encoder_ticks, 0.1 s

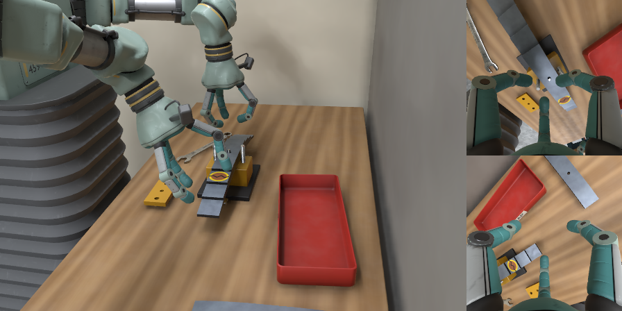R joints 108 42 -119 132 -147 86 51, 483 -190 1003, 49 -3 -87, -81 -39 -44, 83, tips 0 -50 147, 43 25 147, -43 25 147. L joints 82 31 -82 113 -140 118 39, 465 114 985, 8 2 -100, 100 -3 8, 41, tips 0 28 133, 25 -14 133, -25 -14 133. Torso joints 412. Base. Camera 698 -824 1368, -21 87 -44, 98 21 -4
3278,2520,692,3554,371,3021,2627,83,0,-50,147,43,25,147,-43,25,147,2985,2401,1110,3330,459,3391,2495,41,0,28,133,25,-14,133,-25,-14,133,412,0,0,2048

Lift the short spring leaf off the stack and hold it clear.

3317,2583,666,3524,344,2976,2525,84,0,-50,147,43,25,147,-43,25,147,2975,2379,1117,3311,464,3391,2514,41,0,28,132,25,-14,133,-25,-14,133,412,0,0,2048
